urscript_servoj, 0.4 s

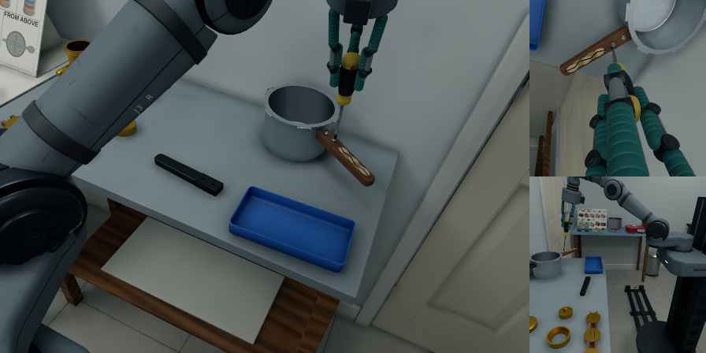R joints -19 44 47 30 -32 109 141, 687 -156 264, 23 -5 -97, 36 93 3, 32. Torso joints 718. Base. Camera 66 -242 592, 68 23 -69, 41 -91 10
servoj([-0.3257, 0.7609, 0.8249, 0.5220, -0.5639, 1.9039, 2.4670])
rq_move(192)
set_torso([0.718])
set_base([0.000, 0.000, 0.0000])

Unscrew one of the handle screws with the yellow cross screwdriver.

servoj([-0.3295, 0.7667, 0.8070, 0.5942, -0.5305, 1.8344, 2.1876])
rq_move(255)
